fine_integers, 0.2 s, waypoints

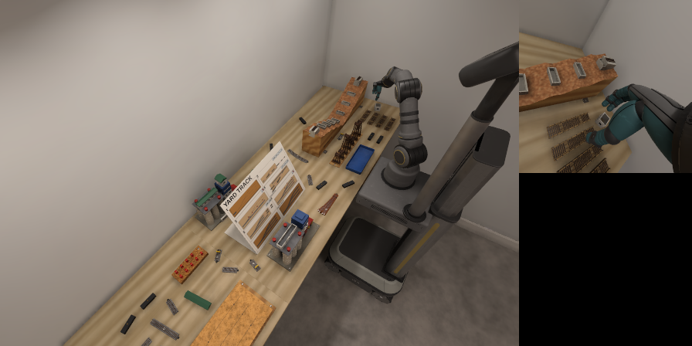R 363 -449 177, 7 5 -100, 52 -85 -1, 53, tips 13 6 105, 18 72 105, 3 72 105. Base. Camera 50 980 1091, 44 -48 -76, -80 -60 -8
36319,-44903,17743,-29910,-8411,-1213,5314,1285,645,10467,1786,7195,10550,316,7243,10542,0,0,0

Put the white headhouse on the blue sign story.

36284,-51819,13443,-30531,-6874,-590,5355,1290,695,10466,1766,7144,10546,338,7285,10542,3,-11,0
